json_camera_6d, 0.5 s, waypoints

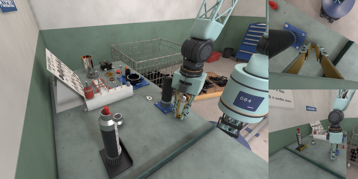R 242 129 674, 1 83 55, 78 34 -53, 22. Base. Camera 508, -1 -83 -55
{"arm": {"position": [0.242, 0.129, 0.674], "rotation": [0.629, -0.432, 0.647, 0.778, 0.343, -0.527], "gripper": 0.022}, "base": [0.000, 0.000, 0.000]}

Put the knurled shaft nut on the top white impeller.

{"arm": {"position": [0.242, 0.103, 0.657], "rotation": [0.578, -0.452, 0.680, 0.816, 0.315, -0.484], "gripper": 0.013}, "base": [0.000, 0.000, 0.000]}
